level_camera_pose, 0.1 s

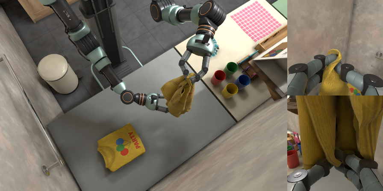R 162 999 302, 99 10 -13, -13 0 -99, 0, tips 0 -7 146, 12 3 147, -12 6 148. L 156 642 286, -35 22 -91, -93 0 36, 0, tips 0 5 143, 12 -5 146, -12 -9 146. Base. Camera 1197, 1 94 33, 100 -1 0
R541750325599510487487500401000t500500500i500500500m500500500 L539660322465522409407500536000t500500500i500500500m500500500 B500500500

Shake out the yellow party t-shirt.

R536747325598513487487500401000t500528482i500477487m500475485 L542658326466523409406500535000t500493497i500507497m500509496
